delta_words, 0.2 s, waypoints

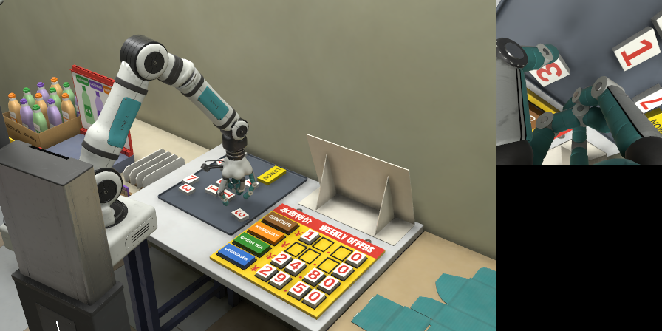R -75 1114 1639, -1 100 -1, 72 1 69, 52, tips 0 -49 146, -14 4 117, 15 21 147, -15 22 146, 20 7 91. Base. Camera 1173, -2 52 85, 100 4 0

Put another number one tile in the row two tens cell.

R left 25 down 1 away 45 cw 1 open 1t500501500i497502496m500501500r500500500l500499502 B500500500
